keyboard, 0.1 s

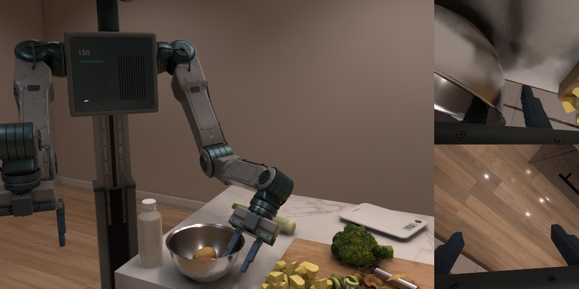R -372 387 764, 0 100 0, 94 0 33, 110. L 42 494 882, -48 74 -47, 84 24 -48, 36. Camera 552, 0 23 97, 100 0 0

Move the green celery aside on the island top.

L> d5 r10 w4
